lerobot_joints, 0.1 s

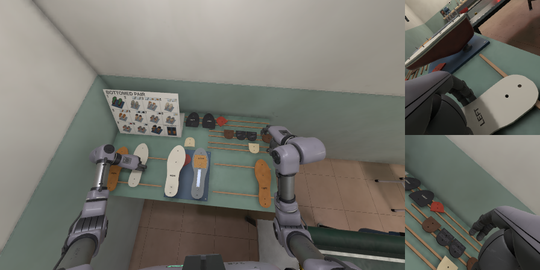R joints 1 16 134 13 -97 11, 430 -310 1057, 0 0 -100, 100 0 0, 71, tips 15 4 125, 24 89 125, 5 89 125, -11 40 66, -27 38 59. L joints 8 29 77 65 -97 -105, 374 387 815, 0 0 -100, 17 98 0, 59, tips 15 -10 124, 24 -83 125, 5 -85 125, -11 -40 62, -27 -38 56. Torso joints 563. Base. Camera 218 -2 1652, 39 -2 -92, -4 -100 0
{"right_j1.pos": 1.0, "right_j2.pos": 15.8, "right_j3.pos": 134.1, "right_j4.pos": 12.9, "right_j5.pos": -96.8, "right_j6.pos": 11.2, "right_grip.pos": 73, "right_thumb_x.pos": 14.8, "right_thumb_y.pos": 3.9, "right_thumb_z.pos": 124.7, "right_index_x.pos": 24.4, "right_index_y.pos": 89.5, "right_index_z.pos": 125.5, "right_middle_x.pos": 5.0, "right_middle_y.pos": 89.4, "right_middle_z.pos": 125.1, "right_ring_x.pos": -11.3, "right_ring_y.pos": 40.2, "right_ring_z.pos": 65.9, "right_little_x.pos": -27.1, "right_little_y.pos": 37.6, "right_little_z.pos": 59.2, "left_j1.pos": 7.7, "left_j2.pos": 29.1, "left_j3.pos": 77.4, "left_j4.pos": 64.6, "left_j5.pos": -96.8, "left_j6.pos": -105.0, "left_grip.pos": 62, "left_thumb_x.pos": 14.9, "left_thumb_y.pos": -10.1, "left_thumb_z.pos": 124.3, "left_index_x.pos": 23.8, "left_index_y.pos": -83.4, "left_index_z.pos": 125.4, "left_middle_x.pos": 5.0, "left_middle_y.pos": -85.1, "left_middle_z.pos": 125.2, "left_ring_x.pos": -11.4, "left_ring_y.pos": -40.2, "left_ring_z.pos": 62.1, "left_little_x.pos": -27.1, "left_little_y.pos": -37.7, "left_little_z.pos": 56.3, "t1.pos": 562.7, "forward.pos": 0.0, "left.pos": 0.0, "turn_left.pos": 0.0}

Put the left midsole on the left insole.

{"right_j1.pos": 1.0, "right_j2.pos": 15.8, "right_j3.pos": 134.1, "right_j4.pos": 12.9, "right_j5.pos": -96.8, "right_j6.pos": 11.2, "right_grip.pos": 73, "right_thumb_x.pos": 14.7, "right_thumb_y.pos": 3.4, "right_thumb_z.pos": 124.7, "right_index_x.pos": 24.6, "right_index_y.pos": 89.3, "right_index_z.pos": 125.5, "right_middle_x.pos": 5.0, "right_middle_y.pos": 89.6, "right_middle_z.pos": 125.2, "right_ring_x.pos": -11.4, "right_ring_y.pos": 40.0, "right_ring_z.pos": 65.8, "right_little_x.pos": -27.1, "right_little_y.pos": 37.8, "right_little_z.pos": 59.1, "left_j1.pos": 7.7, "left_j2.pos": 29.1, "left_j3.pos": 77.5, "left_j4.pos": 64.6, "left_j5.pos": -96.8, "left_j6.pos": -104.9, "left_grip.pos": 46, "left_thumb_x.pos": 18.0, "left_thumb_y.pos": -47.9, "left_thumb_z.pos": 115.3, "left_index_x.pos": 21.8, "left_index_y.pos": -62.7, "left_index_z.pos": 122.3, "left_middle_x.pos": 5.0, "left_middle_y.pos": -64.2, "left_middle_z.pos": 120.1, "left_ring_x.pos": -11.4, "left_ring_y.pos": -40.2, "left_ring_z.pos": 59.4, "left_little_x.pos": -27.1, "left_little_y.pos": -37.7, "left_little_z.pos": 54.5, "t1.pos": 562.7, "forward.pos": 0.0, "left.pos": -0.3, "turn_left.pos": 0.0}
